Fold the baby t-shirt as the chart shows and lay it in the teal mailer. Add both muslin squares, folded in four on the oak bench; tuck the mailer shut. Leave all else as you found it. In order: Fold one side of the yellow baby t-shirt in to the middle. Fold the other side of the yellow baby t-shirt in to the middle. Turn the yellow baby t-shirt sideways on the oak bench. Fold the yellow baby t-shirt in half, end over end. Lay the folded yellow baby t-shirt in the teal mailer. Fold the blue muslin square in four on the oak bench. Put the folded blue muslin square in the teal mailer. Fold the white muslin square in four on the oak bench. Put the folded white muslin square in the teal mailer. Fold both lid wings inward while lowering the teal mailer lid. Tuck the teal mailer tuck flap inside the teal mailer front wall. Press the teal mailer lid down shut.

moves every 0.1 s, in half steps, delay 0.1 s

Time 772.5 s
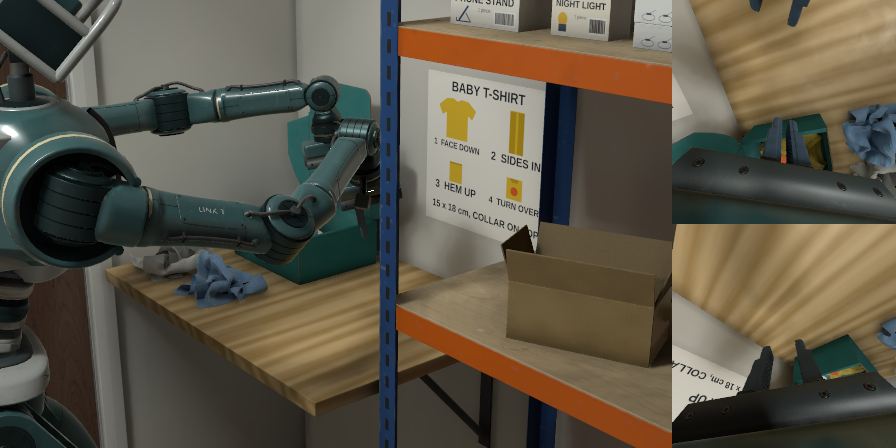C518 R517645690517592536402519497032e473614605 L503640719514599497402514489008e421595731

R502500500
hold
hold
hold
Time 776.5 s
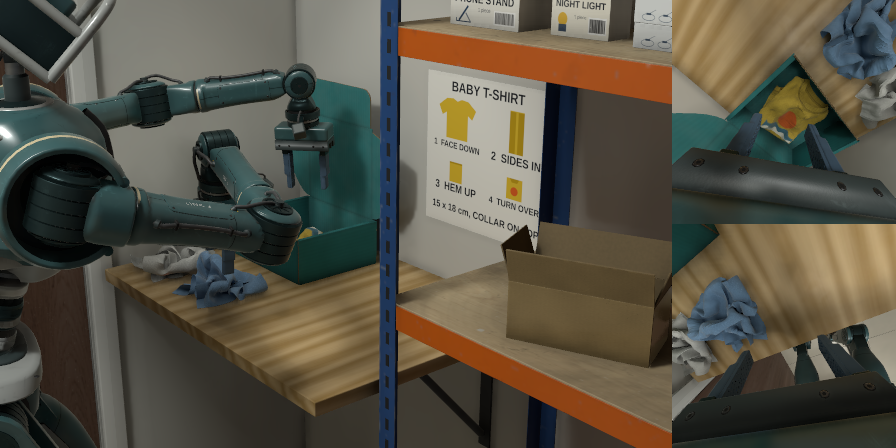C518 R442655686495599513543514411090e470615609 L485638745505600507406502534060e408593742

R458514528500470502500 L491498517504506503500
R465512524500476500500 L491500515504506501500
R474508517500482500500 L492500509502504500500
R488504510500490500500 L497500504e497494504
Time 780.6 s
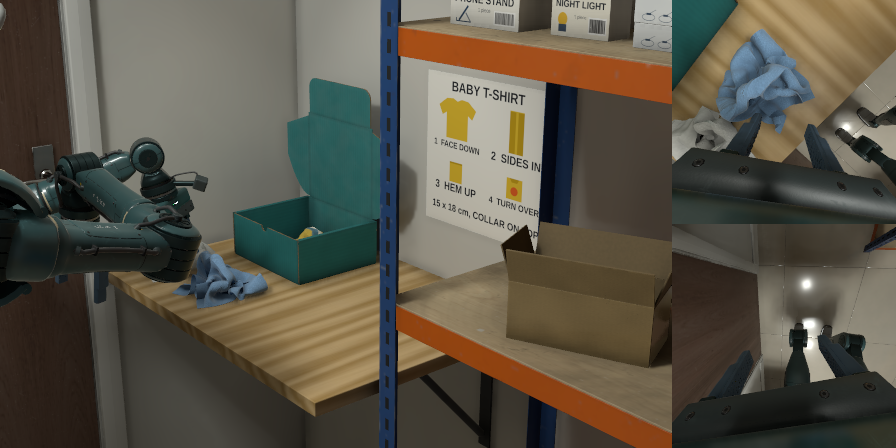C518 R386658659489599509577514438090e435615594 L424667713528596500471508405060e340638690

L470526517489452496500e480534478
L475520513492462498500e483526482
L484514507494476499500
L493506503498490500500
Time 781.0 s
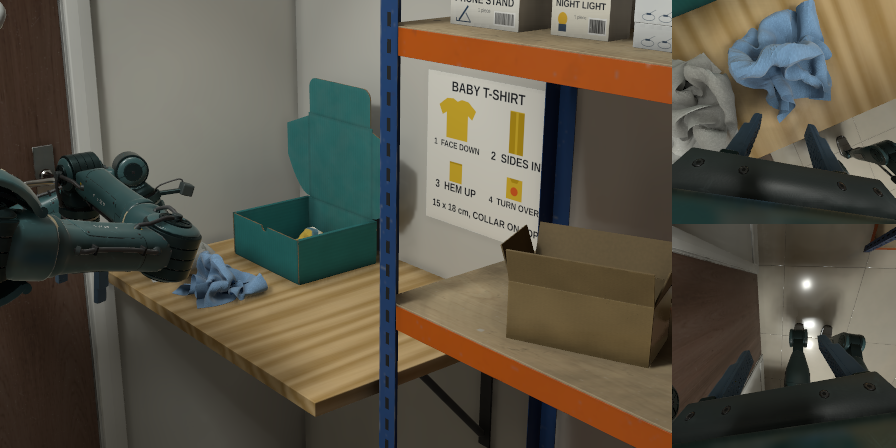C518 R386658659489599509577514438090e435615594 L419672716531595502505501400060e336644686

L498500502500498500500
hold
hold
L500500500500500500481
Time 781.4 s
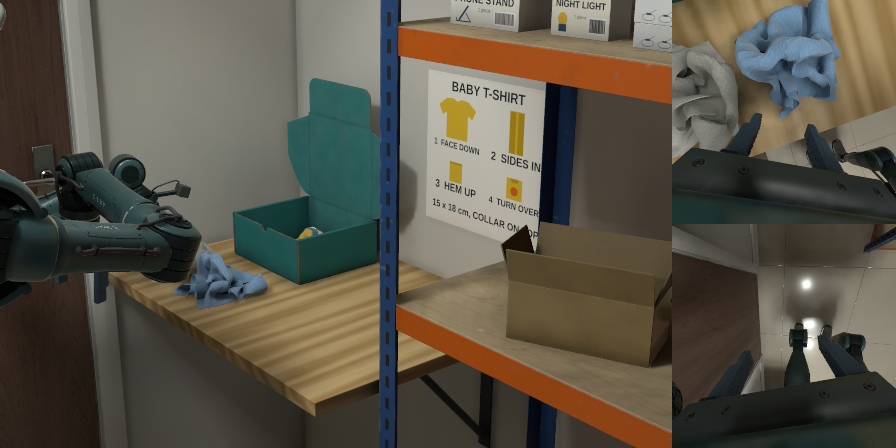C518 R386658659489599508577514438090e435615594 L418672716531595502507500400060e336644686

L504506501500500502500
L510516500498500508500
L512522500500500510500
L512526500500500510500
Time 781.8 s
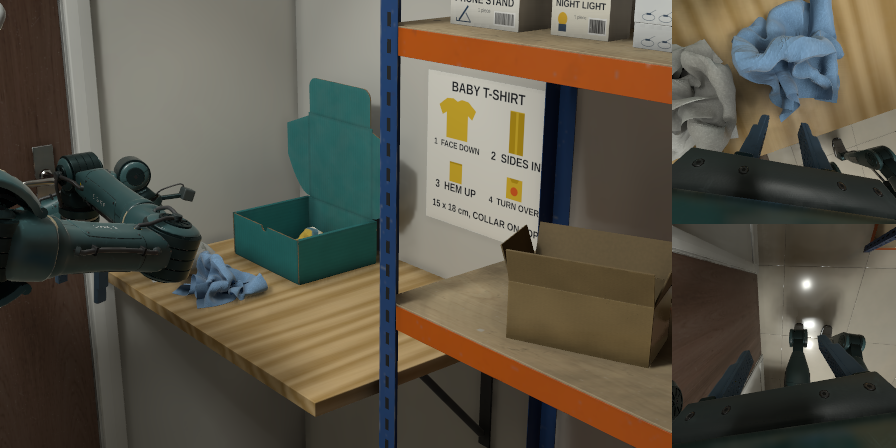C518 R386658659489599509577514438090e435615594 L420675716526596502507500400041e339643686

L514528501500500510500
L514528501500500512500
L511522498
L504512499
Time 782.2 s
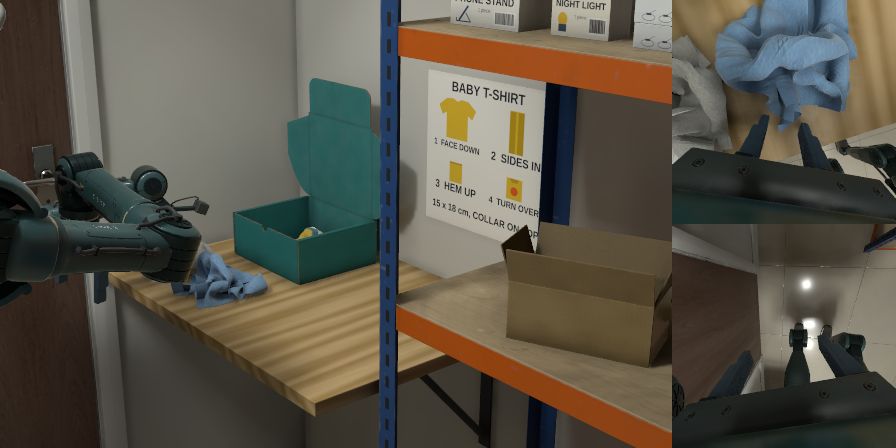C518 R386658659489599509577514438090e435615594 L422681716519598502507500400041e344642685

L502508500500500500500
L502506500
L502506500
L502506500
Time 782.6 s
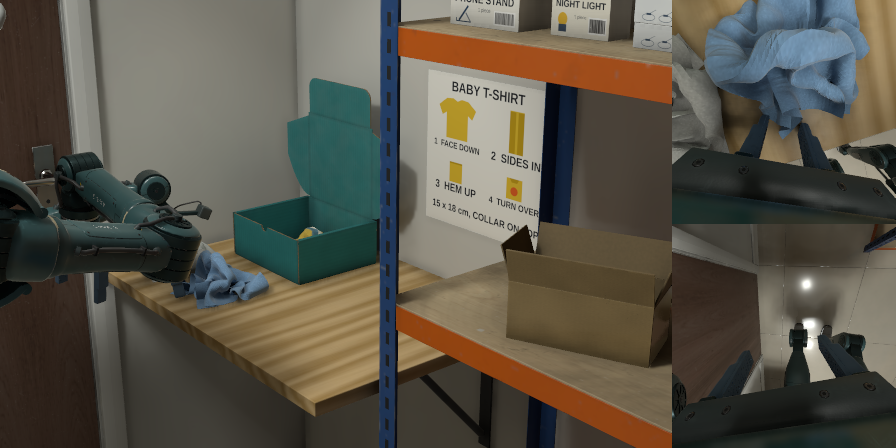C518 R386658659489599509577514438090e435615594 L423682716519598502507500400041e345642685

L500506500
L500508500
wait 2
L500508500500500502493
hold
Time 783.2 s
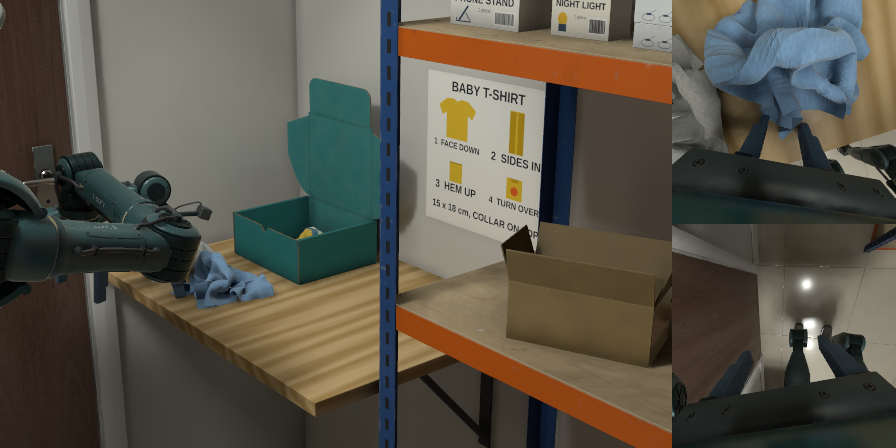C518 R386658659489599509577514438090e435615594 L423682716519598502507500400041e345642685

L500508500500500500493
L500506500
L500506502500500500493
hold
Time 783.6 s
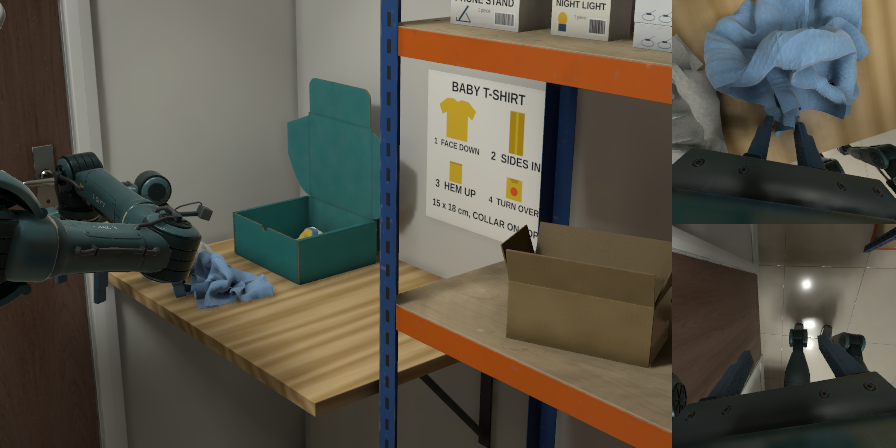C518 R386658659489599509577514438090e435615594 L423682716519598501507500400026e345642685

L500508500500500500493
hold
L500506502500500500493
hold
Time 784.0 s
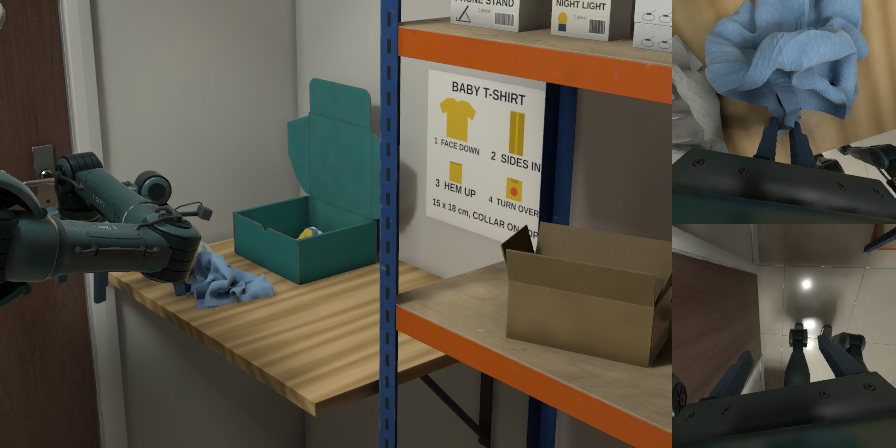C518 R386658659489599509577514438090e435615594 L423682716519598501507500400013e345642685

L500506500500498500496
hold
L498508500500500502497
hold
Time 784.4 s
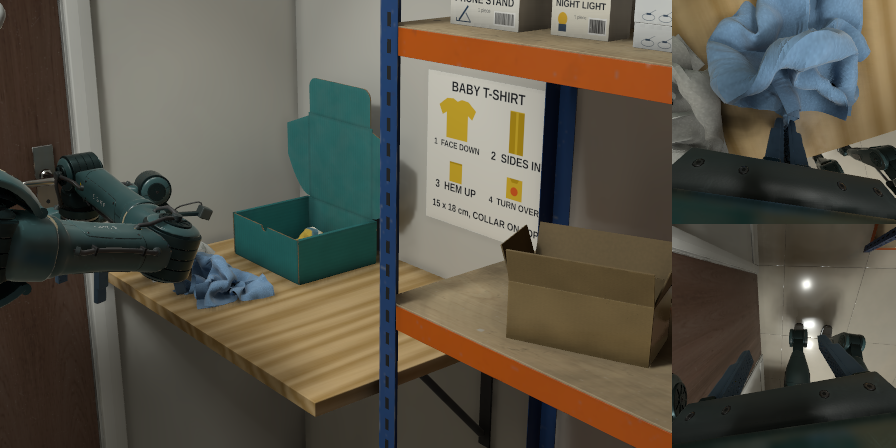C518 R386658659489599509577514438090e435615594 L423682716519598502508500400002e345642685

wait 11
L500508500
hold
hold
L500488502504504501500
L500474502508510500500
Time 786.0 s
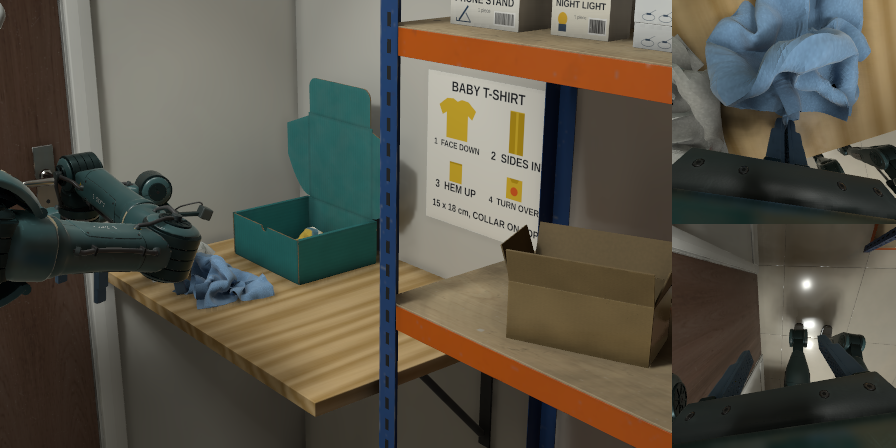C518 R386658659489599509577514438090e435615594 L423682716519598503506501400002e345642685

L504452501512514500500
L506438499514518501500
L509432498516520501500
L509434498516518501500
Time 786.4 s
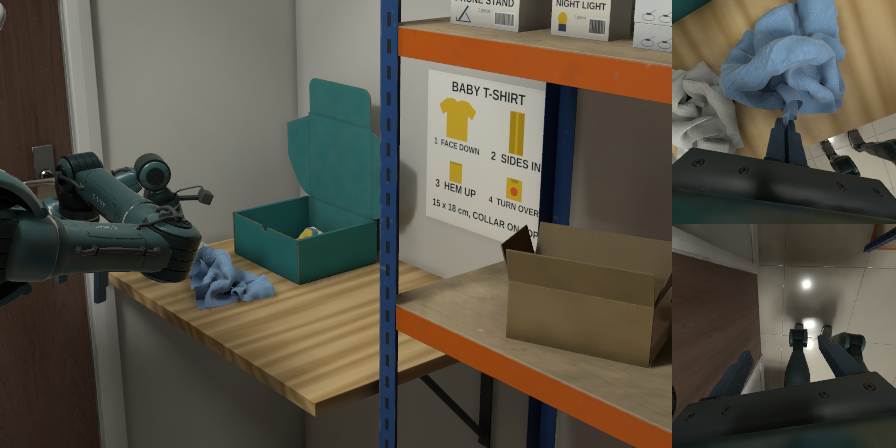C518 R386658659489599508577514438090e435615594 L424669716519598511493512401002e345638688

L511434498516518499500
L513434496515518495500
L516434493516516493500
L518434491516516493500
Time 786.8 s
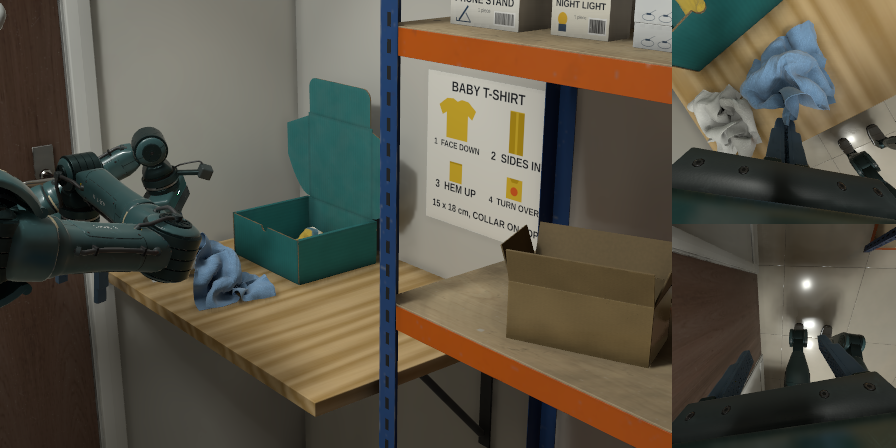C518 R386658659489599508577514438090e435615594 L427655715524595520481524405002e347634690

L520434492516516493500
L520434492516516493500
L522436490516516493500
L523436488514516492500
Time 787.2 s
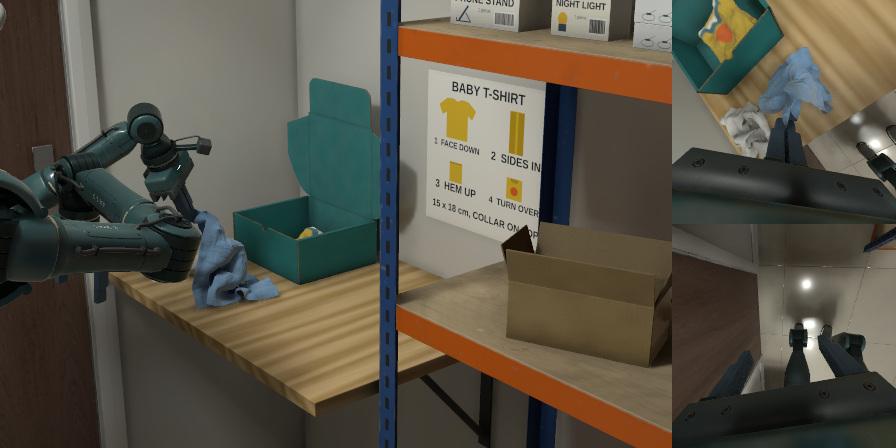C518 R386658659489599508577514438090e435615594 L431640713532591527472537411002e349629692

L525436487514516491500
L525436485516516491500
L525436485516516493500
L525436485516516493500
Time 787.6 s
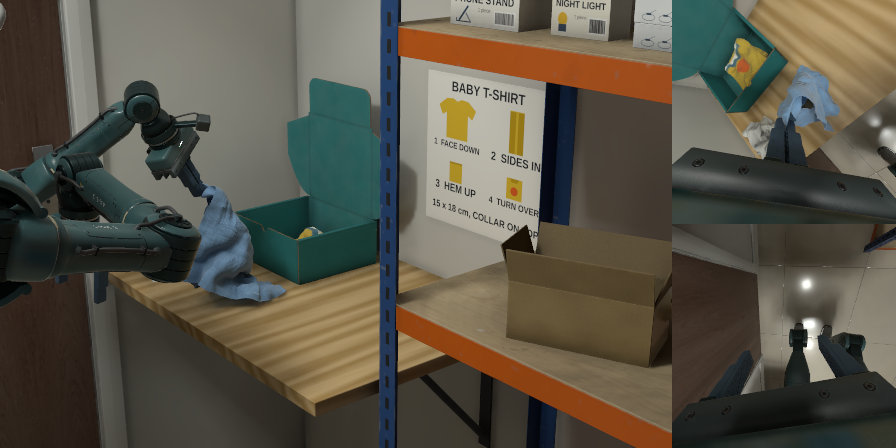C518 R386658659489599508577514438090e435615594 L437626710541585533464548420002e353624693

L523436484516516493500
L523436484516514491500
L525436485516514493500
L526438483518512493500
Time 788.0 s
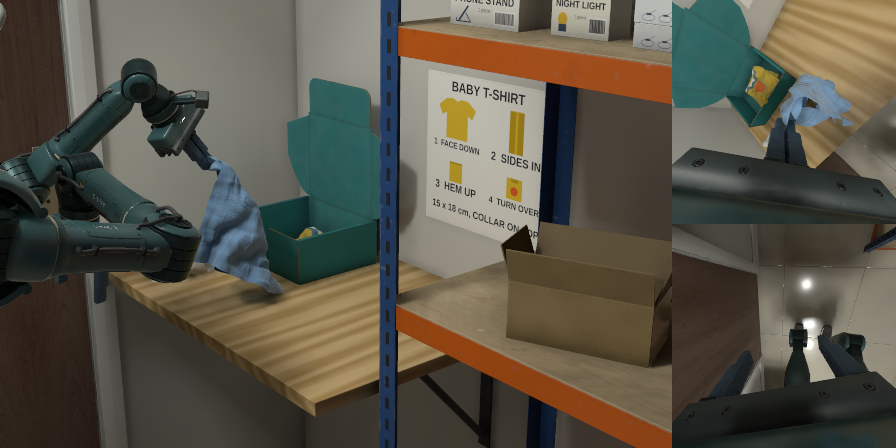C518 R386658659489599508577514438090e435615594 L442612706550578538459559431002e358618693

L524438482518510493500
L524438480517510495500
L526438481519510496500
L529440479520510494500
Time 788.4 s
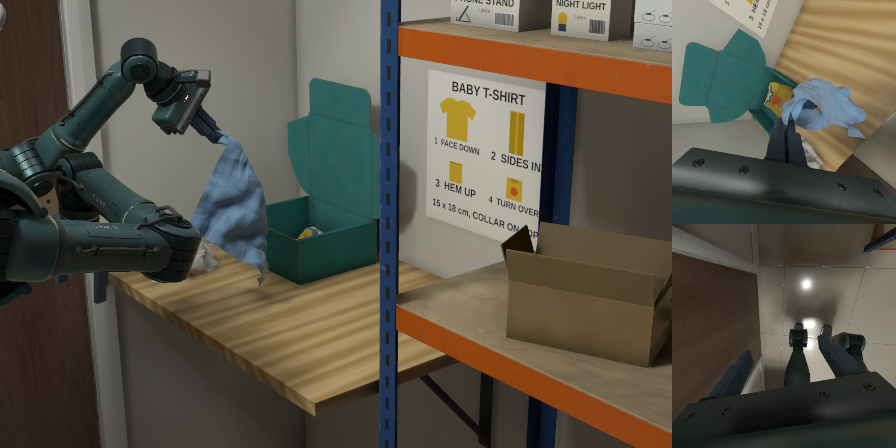C518 R386658659489599508577514438090e435615594 L447599702556570544456570443002e363611693

L529440479518512493500
L527440477517512495500
L527440477517510495500
L529442477518510493500
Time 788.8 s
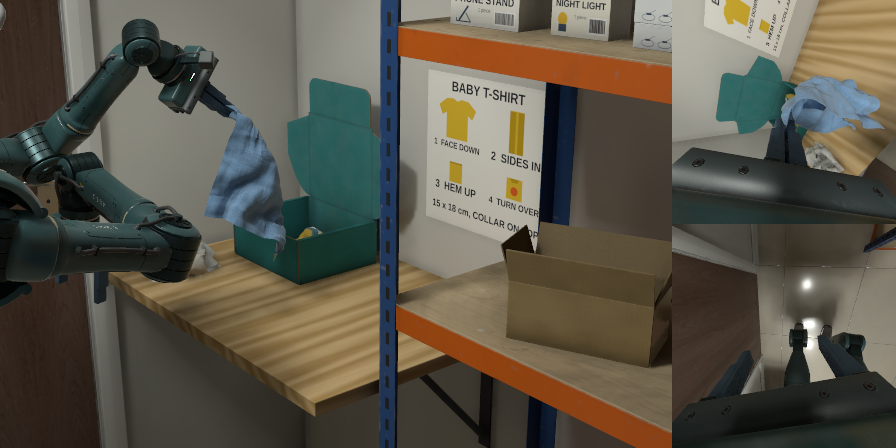C518 R386658659489599508577514438090e435615594 L454586697562562548455578457002e368603691

L524450480515508495500
L517464485511506496500
L510482492
L503494496502502498500
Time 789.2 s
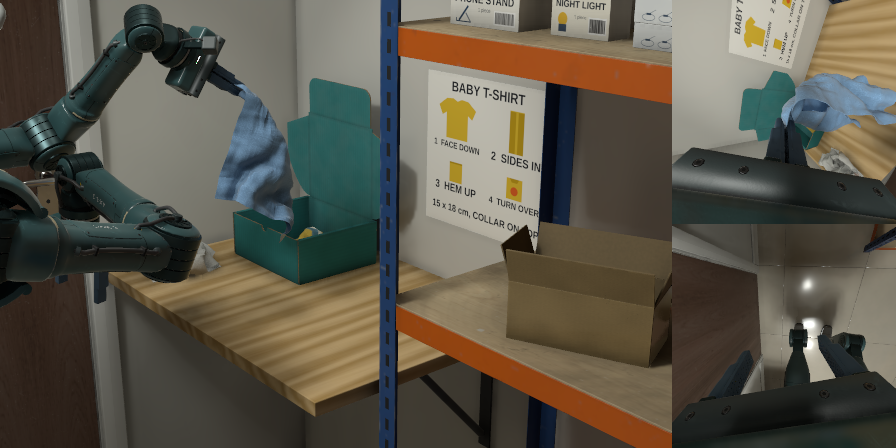C518 R386658659489599509577514438090e435615594 L457578694566556550456583466002e371598689

hold
hold
hold
hold
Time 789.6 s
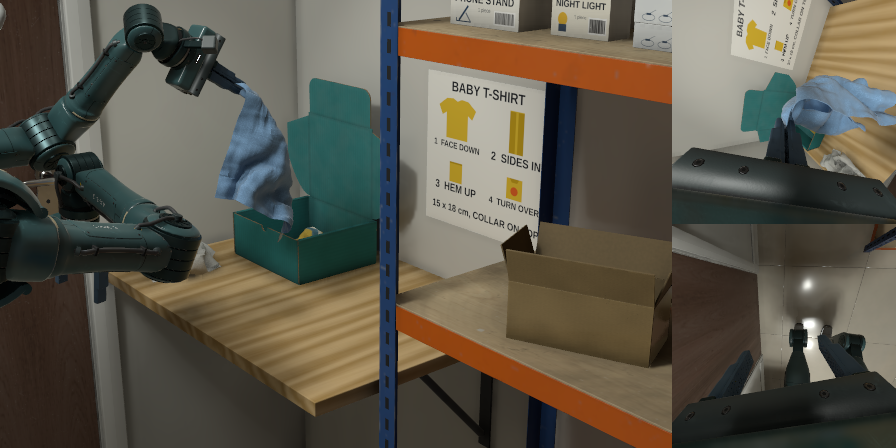C518 R386658659489599509577514438090e435615594 L457577694567556550456583466002e371598689

hold
hold
hold
hold
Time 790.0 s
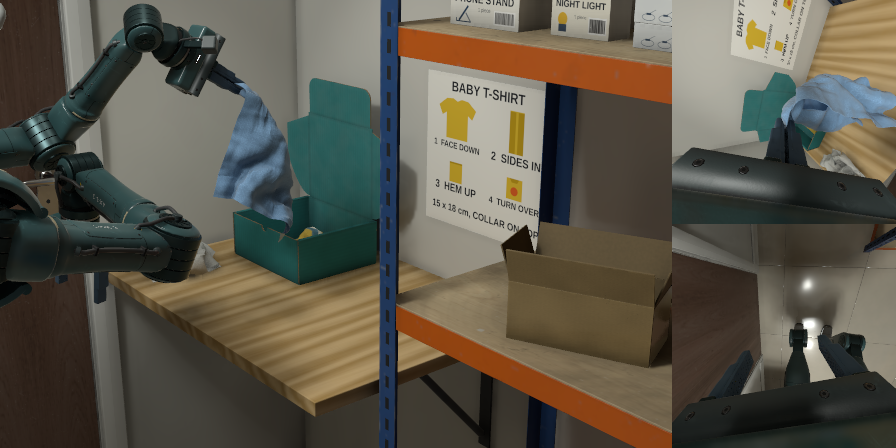C518 R386658659489599509577514438090e435615594 L457577694567556550456583466002e371598689

hold
hold
hold
hold
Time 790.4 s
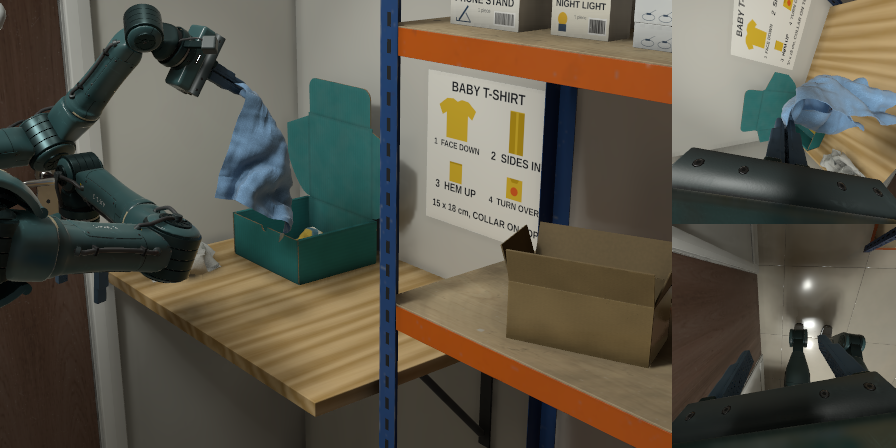C518 R386658659489599509577514438090e435615594 L457577694567556550456583466002e371599689

hold
hold
hold
hold
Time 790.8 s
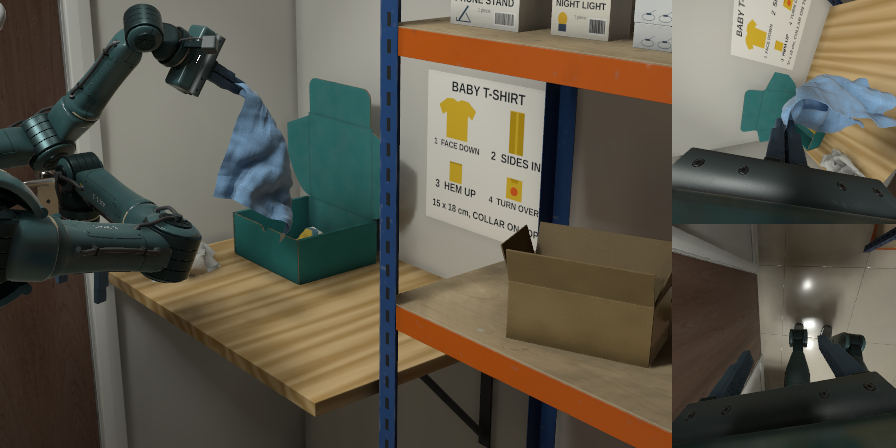C518 R386658659489599508577514438090e435615594 L457577694567556550456583466002e371598689

hold
L500500500500500502500
hold
L500500500
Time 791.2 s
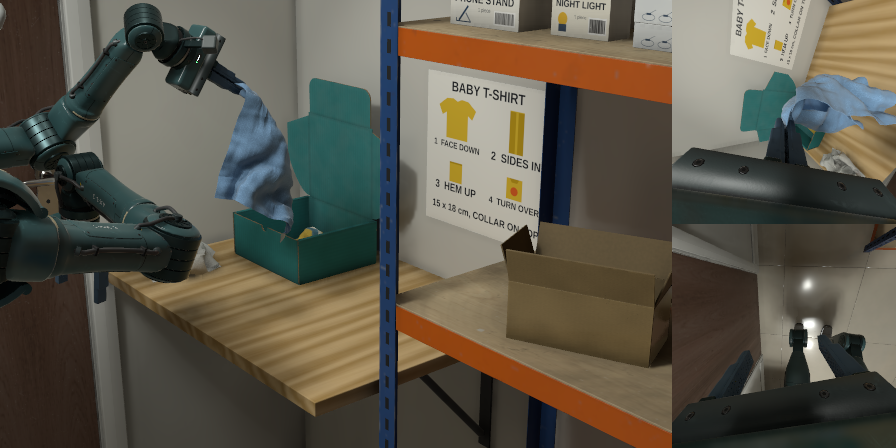C518 R386658659489599509577514438090e435615594 L457577694566556550455583466002e371598689

hold
hold
hold
hold
